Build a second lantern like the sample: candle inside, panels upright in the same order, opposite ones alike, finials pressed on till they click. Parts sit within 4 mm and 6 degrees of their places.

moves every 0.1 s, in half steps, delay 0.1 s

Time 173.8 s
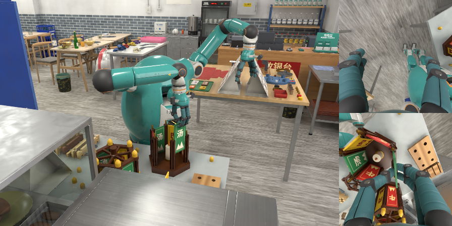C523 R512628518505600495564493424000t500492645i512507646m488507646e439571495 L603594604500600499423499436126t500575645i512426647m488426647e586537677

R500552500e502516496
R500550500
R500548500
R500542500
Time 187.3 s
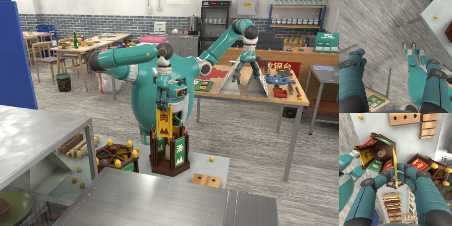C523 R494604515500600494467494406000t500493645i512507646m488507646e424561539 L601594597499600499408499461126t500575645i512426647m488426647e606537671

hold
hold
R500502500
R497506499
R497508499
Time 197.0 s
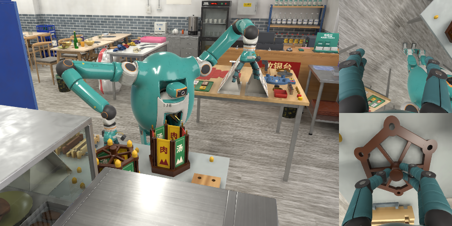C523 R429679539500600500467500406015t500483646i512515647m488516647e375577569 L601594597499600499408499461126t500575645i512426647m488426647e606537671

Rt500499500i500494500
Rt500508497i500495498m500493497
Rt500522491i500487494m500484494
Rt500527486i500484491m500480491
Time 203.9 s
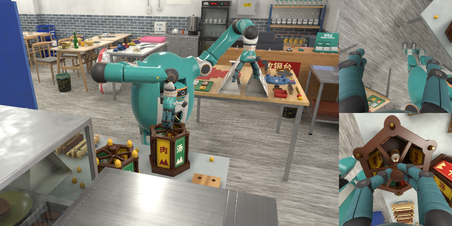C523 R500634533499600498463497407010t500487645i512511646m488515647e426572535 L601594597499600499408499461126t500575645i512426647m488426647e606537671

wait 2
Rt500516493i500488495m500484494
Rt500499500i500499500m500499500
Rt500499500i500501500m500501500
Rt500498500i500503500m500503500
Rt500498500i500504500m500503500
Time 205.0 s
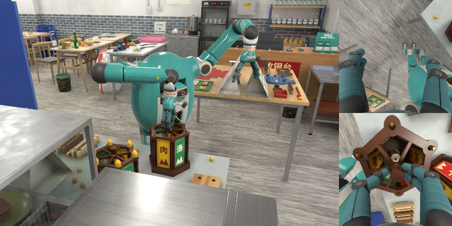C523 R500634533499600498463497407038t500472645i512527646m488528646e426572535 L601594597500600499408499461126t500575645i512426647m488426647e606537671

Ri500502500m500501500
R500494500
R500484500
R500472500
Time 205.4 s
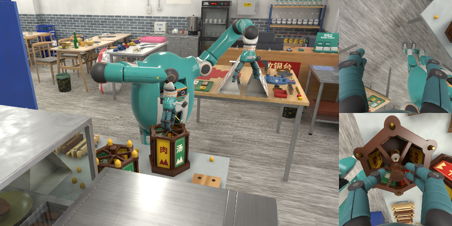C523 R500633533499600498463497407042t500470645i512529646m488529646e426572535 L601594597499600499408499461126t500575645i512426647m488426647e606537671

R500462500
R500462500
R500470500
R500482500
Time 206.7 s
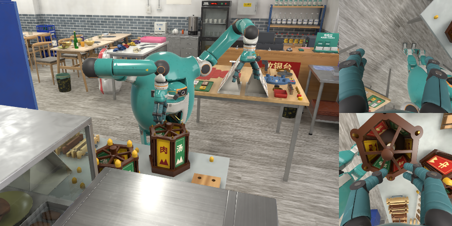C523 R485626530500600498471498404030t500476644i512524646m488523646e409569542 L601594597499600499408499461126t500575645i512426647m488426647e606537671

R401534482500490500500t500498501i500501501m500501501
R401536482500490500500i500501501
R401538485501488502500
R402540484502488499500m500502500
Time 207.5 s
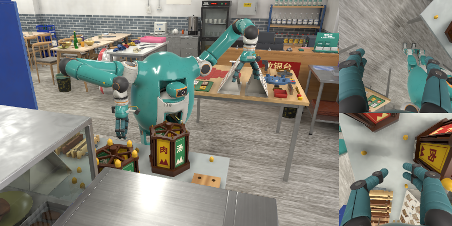C523 R442643523500600499489499401032t500475645i512524647m488524647e379571566 L601594597499600499408499461126t500575645i512426647m488426647e606537671

R405544485500488500500
R407546483500486500500
R407548483501486502500
R405550485501488502500
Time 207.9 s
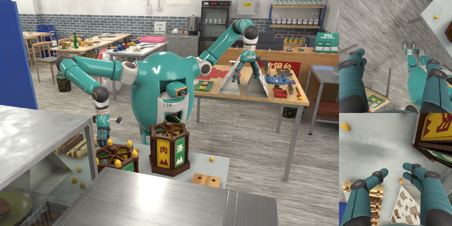C523 R421653520500600500498500400032t500475645i512524647m488524647e374570574 L601594597499600499408499461126t500575645i512426647m488426647e606537671

R408550485500490500500
R411550486497490499500
R418550486498490501500
R432546488500488500500
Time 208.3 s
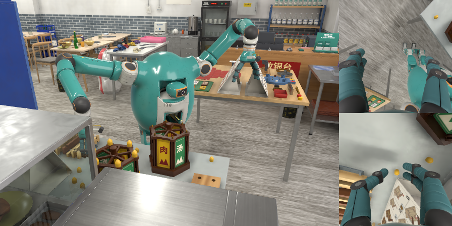C523 R401664517500600500506500400032t500475645i512524647m488524647e372571577 L601594597499600499408499461126t500575645i512426647m488426647e606537671

R458538492500490500500
R478528496500492500500
R492516498
hold
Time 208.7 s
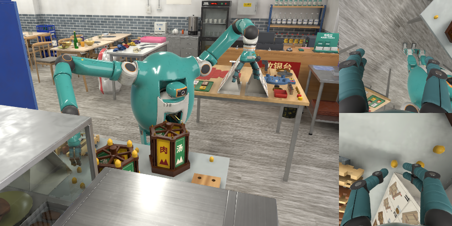C523 R393672516501600500513500401032t500475645i512524647m488524647e373572575 L601594597499600499408499461126t500575645i512426647m488426647e606537671

hold
R501512504
R500526507
R500534507
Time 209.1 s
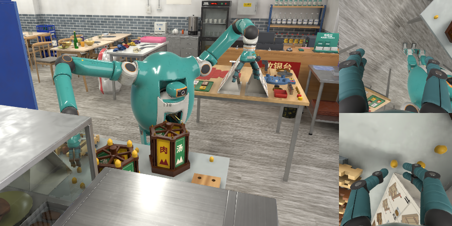C523 R393674516500600500514500401032t500475645i512524647m488524647e373573574 L601594597499600499408499461126t500575645i512426647m488426647e606537671

R499536506
R499534503
R498528501
R500516500
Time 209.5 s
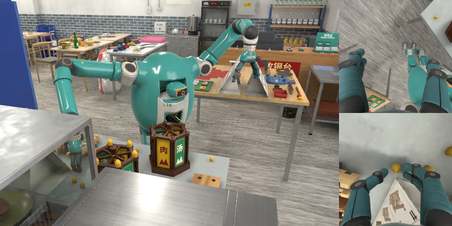C523 R393681517501600500513500401032t500475645i512524647m488524647e374576572 L601594597500600499408499461126t500575645i512426647m488426647e606537671

hold
hold
hold
Rt500504500i500494500m500495500
hold
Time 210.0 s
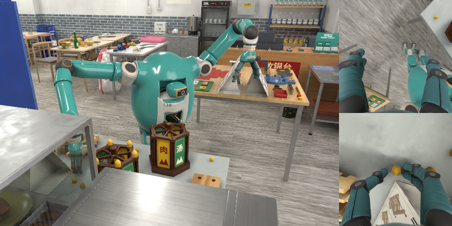C523 R393682517501600500513500401032t500475645i512524647m488524647e374576572 L601594597499600499408499461126t500575645i512426647m488426647e606537671

Rt500504500m500495500
Rt500504500i500494500m500495500
Rt500504500i500494500m500495500
Rt500504500i500494500m500495500
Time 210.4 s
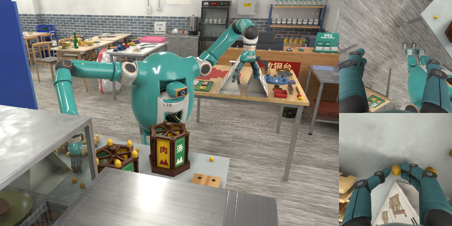C523 R393682517501600500513500401020t500480645i512517647m488518647e374576572 L601594597499600499408499461126t500575645i512426647m488426647e606537671

Rt500504500i500494500m500495500
Rt500502500i500494499m500495500
Rt500505498i500495498m500496498
Rt500518492i500486494m500486494
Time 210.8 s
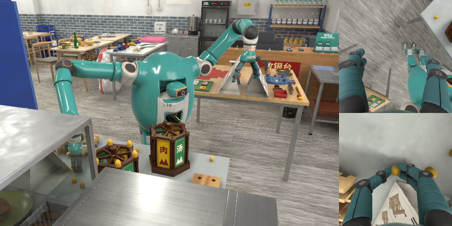C523 R393682517501600500513500401013t500482646i512512647m488514647e374576572 L601594597499600499408499461126t500575645i512426647m488426647e606537671

Rt500530484i500478489m500478489
Rt500532481i500476487m500476487
R500494500i500475487m500474487
R500486500t500530482
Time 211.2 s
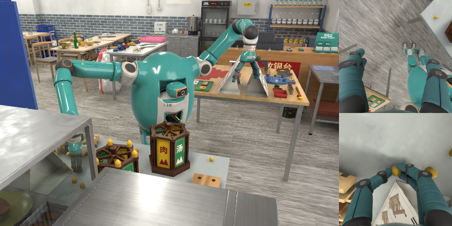C523 R393682517501600500513500401009t500486644i512510646m488513646e374576572 L601594597499600499408499461126t500575645i512426647m488426647e606537671

R500478500
R500476500
R500476500
R500478500
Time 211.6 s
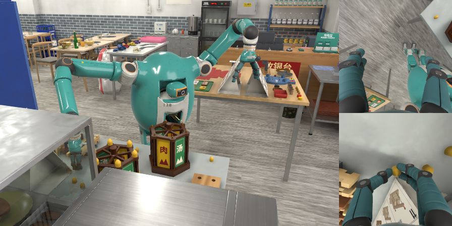C523 R393678517500600500513500401009t500486644i512510646m488513646e373574574 L601594597499600499408499461126t500575645i512426647m488426647e606537671

R500484500
hold
R500498500
hold
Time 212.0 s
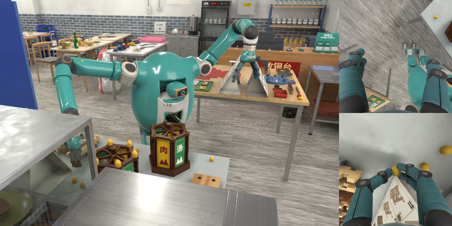C523 R393675517501600500514500401009t500486644i512510646m488513646e373573575 L601594597499600500408499461126t500575645i512426647m488426647e606537671

hold
R512490504
R529478507498500501500
R547464512
R560454517
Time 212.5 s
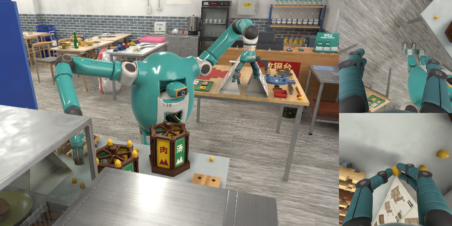C523 R399670519500600499514499401009t500486644i512510646m488513646e372571576 L601594597500600499408499461126t500575645i512426647m488426647e606537671

R569446521
R578440522
R581440523499500498500
R581440520
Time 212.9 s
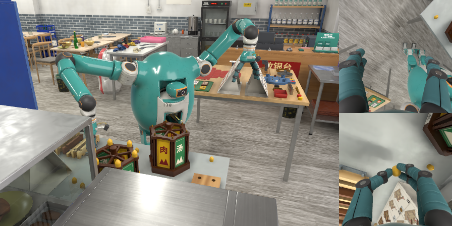C523 R415658523500600498513498401009t500486644i512510646m488513646e373569578 L601594597500600500408499461126t500575645i512426647m488426647e606537671

R582440522500500500500
R582442522500500500500
R582444522
R584444521500500500500
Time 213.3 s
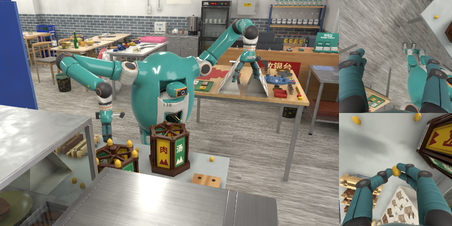C523 R433645528500600498513498401009t500486644i512510646m488513646e375569573 L601594597500600500408499461126t500575645i512426647m488426647e606537671

R586448519
R588450523499500498500
R588454523497500499500e547500441
R591458523t500529483i500475486m500473486
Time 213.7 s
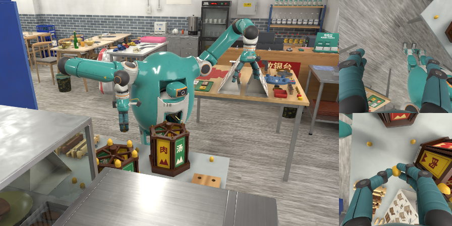C523 R452633532500600496513496401009t500486644i512510646m488513646e382571562 L601594597500600500408499461126t500575645i512426647m488426647e606536671

R594462525
R592468525
R585474522500500500500
R575484522
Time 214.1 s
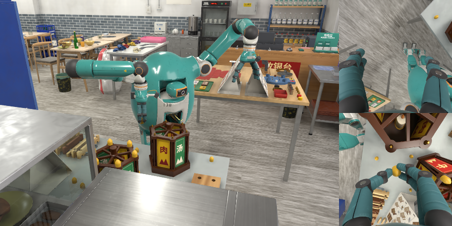C523 R472626537500600496513496401009t500486644i512510646m488513646e398572548 L601594597500600500408499461126t500575645i512426647m488426647e606536671

R552500516497498499500
R527512508
R509512503
hold
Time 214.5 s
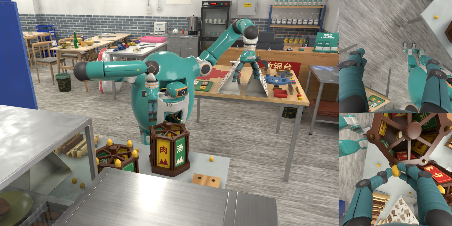C523 R479627540500600494514495401009t500486644i512510646m488513646e405573543 L601594597500600499408499461126t500575645i512426647m488426647e606536671

R500500500
hold
hold
R500504500
R501510502
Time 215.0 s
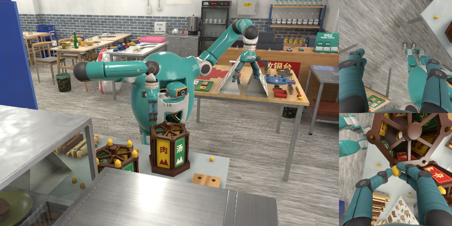C523 R480627540500600494514494401009t500486644i512510646m488513646e405573543 L601594597499600499408499461126t500575645i512426647m488426647e606536671

R499512503
R499512503
R500510500
R500510500
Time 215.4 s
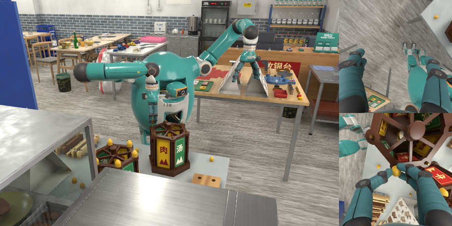C523 R480630540500600495514495401009t500486644i512510646m488513646e405574543 L601594597499600499408499461126t500575645i512426647m488426647e606536671

R500512500
R500512500
R500510500
R500512500
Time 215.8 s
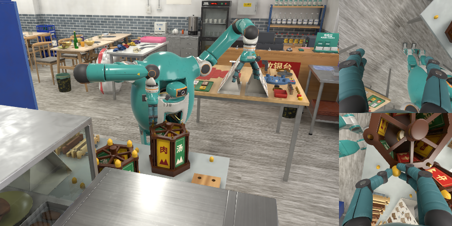C523 R480632540500600494514495401009t500486644i512510646m488513646e405575542 L601594597499600499408499461126t500575645i512426647m488426647e606536671

R500512500
R500510500
R500510500
R500510500
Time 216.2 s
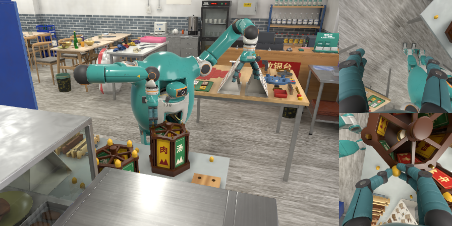C523 R480634540500600494514494401009t500486644i512510646m488513646e405576542 L601594597500600499408499461126t500575645i512426647m488426647e606536671

R500500500
hold
hold
hold
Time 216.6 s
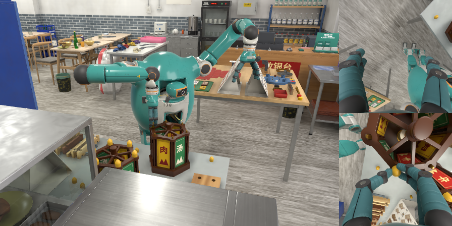C523 R480634540500600495514495401009t500486644i512510646m488513646e405576542 L601594597500600500408499461126t500575645i512426647m488426647e606536671

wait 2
R499506498
R499512498
R500516500
R500520500t500528484i500475487m500472485
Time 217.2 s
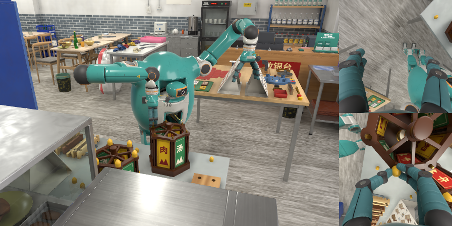C523 R480635540500600494514494401008t500486644i512510646m488513646e405576542 L601594597499600499408499461126t500575645i512426647m488426647e606536671

R497520499
R497520499t500530483m500475488
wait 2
R497512499
R497504499
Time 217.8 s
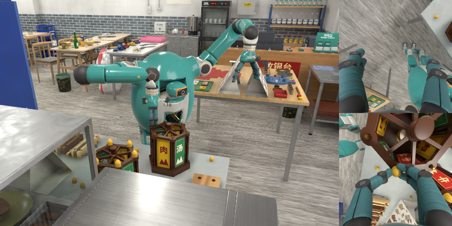C523 R480635540500600494514494401008t500486644i512510646m488513646e405576542 L602594597499600500408499461126t500575645i512426647m488426647e606536671

R500500500
R500496500
R500496500
R500496500
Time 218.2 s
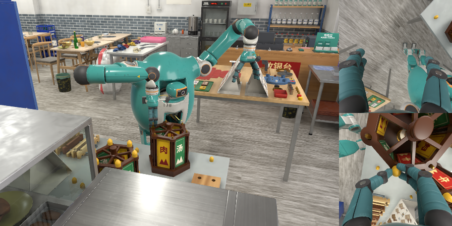C523 R480634540500600495514495401008t500486644i512510646m488513646e405576542 L601594597500600499408499461126t500575645i512426647m488426647e606537671

hold
hold
hold
R500504500
R500508500
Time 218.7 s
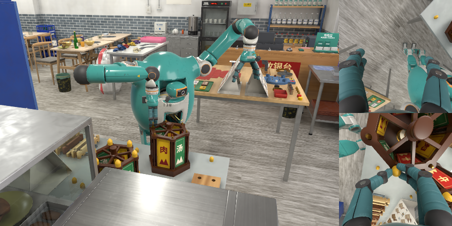C523 R480634540500600494514494401008t500486644i512510646m488513646e405576542 L601594597500600499408499461126t500575645i512426647m488426647e606536671

hold
R500506500
hold
hold
R500500500
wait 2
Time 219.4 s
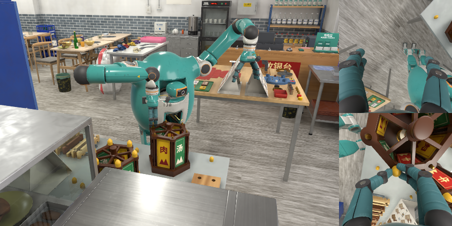C523 R480635540500600494514494401008t500486644i512510646m488513646e405576542 L601594597499600500408499461126t500575645i512426647m488426647e606536671

hold
Rt500519491i500484493m500484493
Rt500503499i500497499m500497499
Rt500499500i500501500m500501500
Rt500498500i500502500m500502500
Rt500497500i500503500m500503500
Rt500494500i500509500m500506500
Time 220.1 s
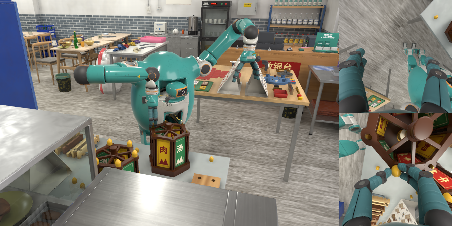C523 R480635540500600494514495401015t500483644i512513647m488516647e405576542 L601594597499600499408499461126t500575645i512426647m488426647e606536671

Rt500490501i500513500m500509500
Rt500492501m500507500
Rt500497501i500506500m500504500
Ri500501500m500501500
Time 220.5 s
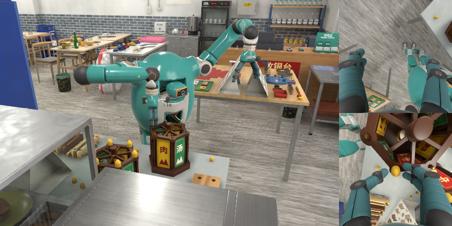C523 R480635540500600494514495401033t500474645i512524647m488524647e405576542 L601594597500600499408499461126t500575645i512426647m488426647e606536671

R500496500
R500482500
R500468500
R499456498500502500500
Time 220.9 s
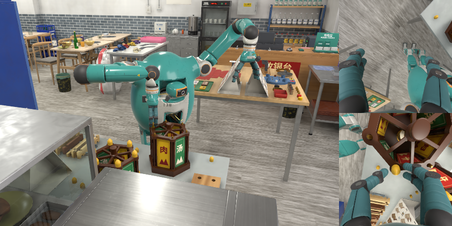C523 R480631540500600494514494401032t500475646i512524647m488524647e405575542 L601594597500600499408499461126t500575645i512426647m488426647e606536671

R488454496501502502500
R462468487501504504500
R437488475502506506500
R417508467502504506500
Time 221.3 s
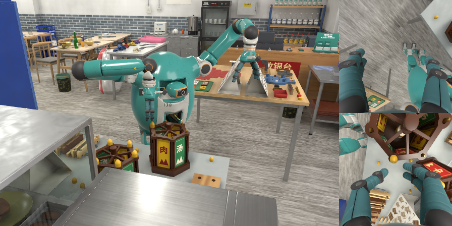C523 R472624537497600495511495401032t500475646i512524647m488524647e399572547 L602594597499600499408499461126t500575645i512426647m488426647e606536671

R410520464501504504500
R409528465501504504500
R410532464502504506500
R410534464502504506500
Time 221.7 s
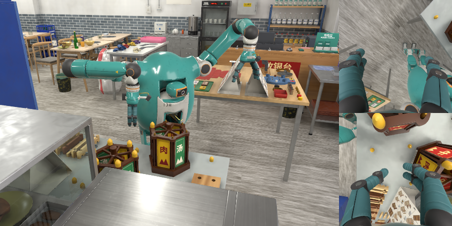C523 R452630529494600497508497400032t500475646i512524647m488524647e385572558 L601594597499600499408499461126t500575645i512426647m488426647e606537671

R414536462502504506500
R415540463500506507500
R417544462499506506500
R415544461501504504500
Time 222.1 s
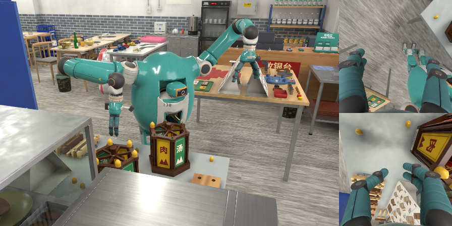C523 R433638521490599498504498400032t500475646i512524647m488524647e379572566 L601594597499600499408499461126t500575645i512426647m488426647e606537671

R418546461502504506500
R420550460499504506500
R423552458499504506500
R426554456499504506500
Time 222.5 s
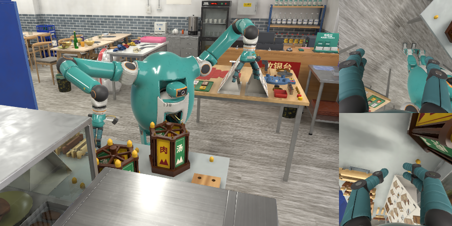C523 R415649513486599499501499400032t500475646i512524647m488524647e376573569 L601594597499600499408499461126t500575645i512426647m488426647e606536671

R430558453502504506500
R436562449502506506500e512524475
R446562449499506506500e518526469
R459558453499504506500
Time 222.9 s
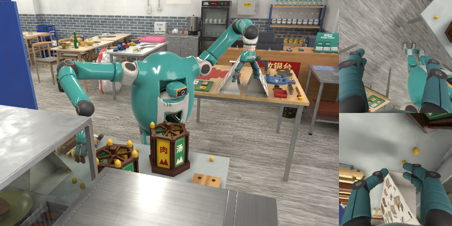C523 R401662502482598501497501400032t500475646i512524647m488524647e379578564 L601594597500600499408499461126t500575645i512426647m488426647e605536671

R469552465499502506500
R481544479
R492530491499502503500
hold
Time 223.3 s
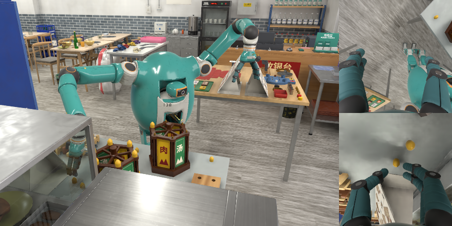C523 R396672497479598502496501400032t500475646i512524647m488524647e382584559 L601594597500600499408499461126t500575645i512426647m488426647e605536671

hold
hold
hold
R497514499
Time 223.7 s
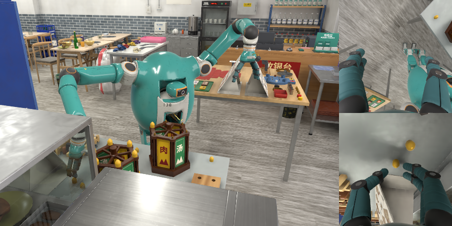C523 R396672497479598502495501400032t500475646i512524647m488524647e382584559 L601594597499600499408499461126t500575645i512426647m488426647e605536671

R494526499
R493536500
R493536500
R494534502
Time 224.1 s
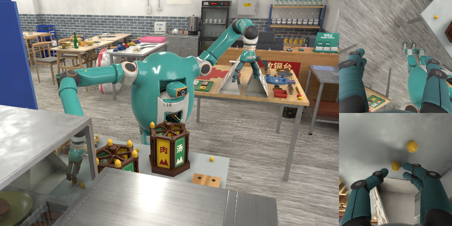C523 R394679497479598502495501400032t500475646i512524647m488524647e382587558 L601594597500600499408499461126t500575645i512426647m488426647e605536671

R494526502
R496514501
hold
hold
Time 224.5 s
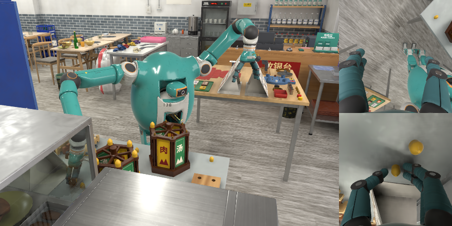C523 R394682497479598501495500400031t500475646i512523646m488524647e383589557 L601594597499600499408499461126t500575645i512426647m488426647e605536671

Rt500504500i500496500m500496500
Rt500505500i500495500m500495500
Rt500505500m500495500
Rt500505500i500495500m500495500
Rt500505500i500495500m500495500
